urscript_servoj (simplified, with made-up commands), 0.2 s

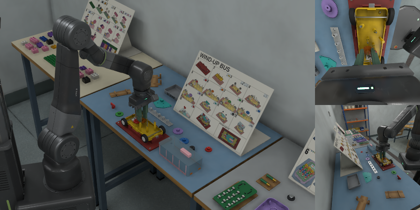R joints -34 23 102 0 55 -87, 417 167 864, 0 0 -100, -86 -52 0, 21. Torso joints 337. Base. Camera 130 -1336 1980, 19 80 -57, 97 -23 0
servoj([-0.6003, 0.3958, 1.7778, 0.0043, 0.9667, -1.5152])
rq_move(207)
set_torso([0.337])
set_base([0.000, 0.000, 0.0000])

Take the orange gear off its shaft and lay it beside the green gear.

servoj([-0.6007, 0.3963, 1.7788, 0.0046, 0.9669, -1.5151])
rq_move(255)
